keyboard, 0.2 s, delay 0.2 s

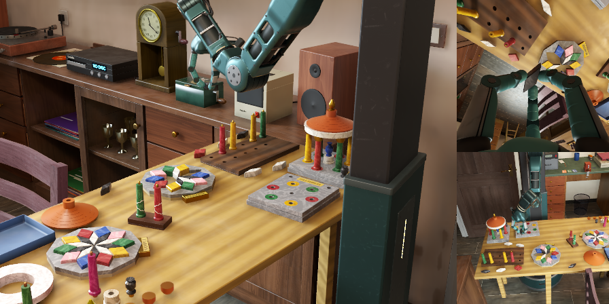R -57 507 1832, 0 100 0, -59 0 -81, 21, tips 0 -20 153, 16 9 153, -16 9 153. Base. Camera 1615, 0 37 93, 100 0 0

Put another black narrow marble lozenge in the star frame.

> a29 f26 s27 x15 index 0 0 -1
